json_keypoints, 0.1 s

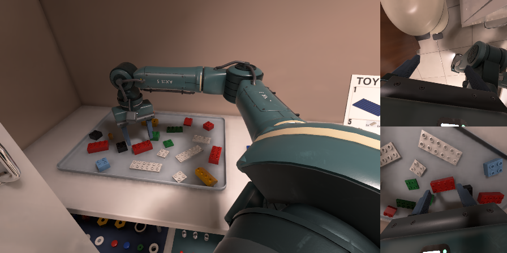R 505 -305 837, -1 -1 -100, 36 93 -1, 63. L 133 283 528, 0 13 -99, 13 -98 -13, 110. Base. Head -50 36. Camera 86 -67 1208, 52 -62 -58, -77 -64 0
{"right": {"points": [506.6, -304.7, 956.8, 490.4, -344.0, 837.2, 520.1, -267.0, 836.4]}, "left": {"points": [133.7, 267.2, 647.2, 141.7, 218.9, 519.8, 124.7, 346.7, 536.7]}, "base": [0.0, 0.0, 0.000], "head": [-0.872, 0.623]}

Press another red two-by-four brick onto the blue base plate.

{"right": {"points": [505.5, -305.4, 956.7, 489.9, -344.7, 837.0, 519.6, -267.8, 836.3]}, "left": {"points": [133.7, 267.2, 647.2, 141.7, 219.0, 519.7, 124.7, 346.7, 536.6]}, "head": [-0.870, 0.624]}
